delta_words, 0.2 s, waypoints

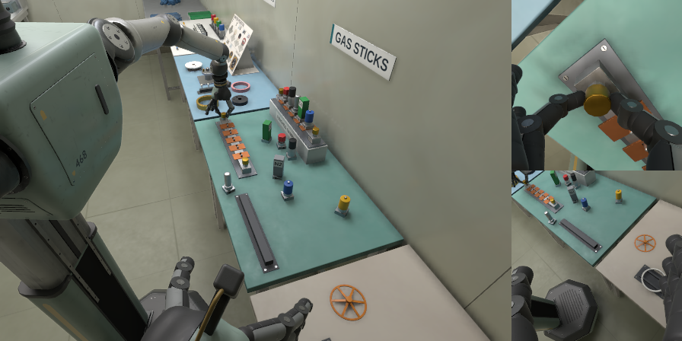R -22 336 155, 28 58 76, 90 13 -42, 126, tips 0 -75 145, 23 74 147, 0 74 147, -23 74 147. L -160 733 1238, 1 100 0, 91 -1 -41, 20, tips 0 20 145, 23 -78 145, 0 -17 146, -23 -82 144. Base. Camera 798, 0 67 75, 100 0 0

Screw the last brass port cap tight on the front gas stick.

R left 1 tipaway 0 L left 2 tipaway 0 close 13t500498499i500500500m500504499r500500500 B500500500
